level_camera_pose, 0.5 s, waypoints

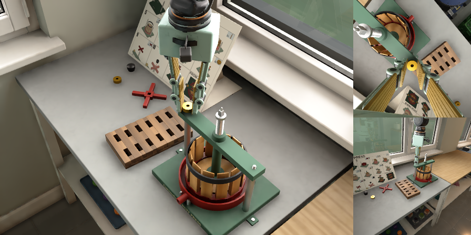R 23 685 740, 0 100 0, -96 0 26, 27. Base. Camera 906, -1 71 71, 100 1 0
R506671435500600500404500526027 B500500500

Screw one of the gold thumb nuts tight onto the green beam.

R506671435500600500415500448038
